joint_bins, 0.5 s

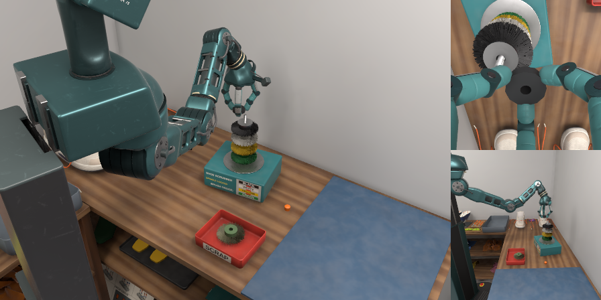R joints -37 58 71 -30 -100 -143, 572 306 1093, -1 -1 -100, -97 23 1, 32, tips 0 -24 152, 20 12 152, -22 13 152. Torso joints 704. Base. Camera -193 -639 1839, 48 64 -60, 80 -60 0

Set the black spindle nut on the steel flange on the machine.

132 141 92 131 150 138 30 128 128 128 128 128 128 128 128 128 128 128 128 128
